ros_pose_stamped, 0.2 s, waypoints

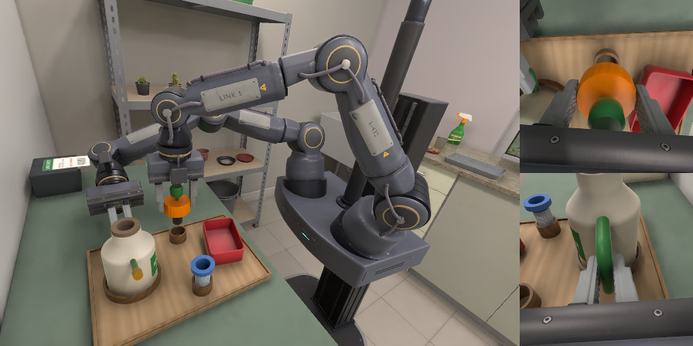R 642 14 78, -16 91 -37, 99 17 0, 13. L 530 -7 122, 0 0 -100, -100 -3 0, 58. Base. Camera 587 490 471, -41 -79 -46, -91 40 13
right_pose: {position: {x: 0.6418, y: 0.0137, z: 0.0779}, orientation: {x: -0.535, y: -0.633, z: -0.361, w: 0.428}}
right_gripper: {position: 0.0133}
left_pose: {position: {x: 0.5296, y: -0.0066, z: 0.1217}, orientation: {x: -0.719, y: 0.695, z: 0.002, w: 0.000}}
left_gripper: {position: 0.0581}
base: {forward: 0.0000, left: 0.0000, turn_left: 0.000}

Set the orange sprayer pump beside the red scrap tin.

right_pose: {position: {x: 0.6419, y: 0.0137, z: 0.0775}, orientation: {x: -0.536, y: -0.633, z: -0.359, w: 0.428}}
right_gripper: {position: 0.0069}
left_pose: {position: {x: 0.5286, y: -0.0069, z: 0.1080}, orientation: {x: -0.704, y: 0.710, z: 0.002, w: 0.000}}
left_gripper: {position: 0.0520}
